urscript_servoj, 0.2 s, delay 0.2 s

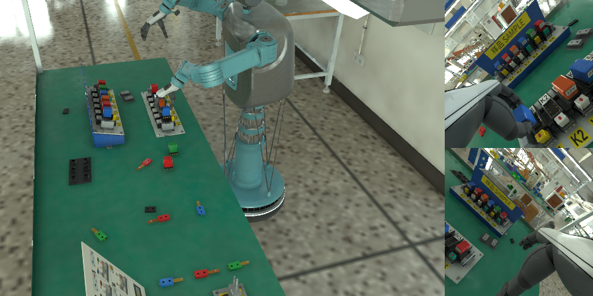R joints 62 74 -36 131 67 -87 49, 441 -320 1076, 0 0 -100, 100 0 0, 96, tips 15 -11 123, 21 104 124, 4 105 125. L joints 95 28 -112 114 39 -74 101, 481 87 889, 0 0 -100, -100 -1 0, 31, tips 15 -24 124, 22 -69 125, 4 -70 125. Torso joints 307. Base. Camera 806 1888 1993, -26 -76 -59, -95 30 3
servoj([1.0840, 1.2893, -0.6282, 2.2793, 1.1714, -1.5256, 0.8477]) # right
rq_move(0) # right
set_thumb([0.015, -0.011, 0.123]) # right
set_index([0.021, 0.104, 0.124]) # right
set_middle([0.004, 0.105, 0.125]) # right
servoj([1.6579, 0.4926, -1.9528, 1.9975, 0.6891, -1.2906, 1.7715]) # left
rq_move(173) # left
set_thumb([0.015, -0.024, 0.124]) # left
set_index([0.022, -0.069, 0.125]) # left
set_middle([0.004, -0.070, 0.125]) # left
set_torso([0.307])
set_base([0.000, 0.000, 0.0000])

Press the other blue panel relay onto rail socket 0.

servoj([1.0840, 1.2903, -0.6275, 2.2794, 1.1722, -1.5248, 0.8474]) # right
set_thumb([0.015, -0.012, 0.123]) # right
set_middle([0.004, 0.106, 0.125]) # right
servoj([1.6464, 0.4842, -1.9532, 1.9863, 0.6822, -1.2931, 1.7801]) # left
rq_move(213) # left
set_thumb([0.018, -0.047, 0.117]) # left
set_index([0.021, -0.053, 0.121]) # left
set_middle([0.004, -0.062, 0.123]) # left
set_base([0.000, 0.000, -0.0002])
